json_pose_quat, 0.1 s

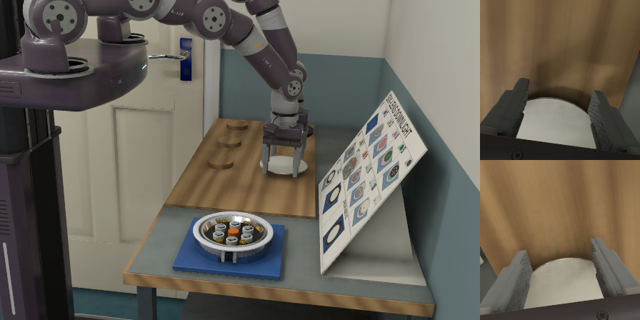R 498 112 38, 0 0 -100, -100 8 0, 68. L 510 252 37, -1 0 -100, 100 -7 -1, 68. Base. Camera 543 -1175 553, -11 93 -36, 99 13 4
{"right": {"position": [0.498, 0.112, 0.038], "rotation": [0.001, 0.680, -0.733, -0.002], "gripper": 0.068}, "left": {"position": [0.510, 0.252, 0.037], "rotation": [0.003, -0.730, -0.683, 0.006], "gripper": 0.068}, "base": [0.000, 0.000, 0.000]}

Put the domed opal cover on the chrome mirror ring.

{"right": {"position": [0.497, 0.116, 0.032], "rotation": [-0.002, 0.680, -0.733, -0.002]}, "left": {"position": [0.510, 0.248, 0.032], "rotation": [0.001, -0.730, -0.683, 0.003]}}
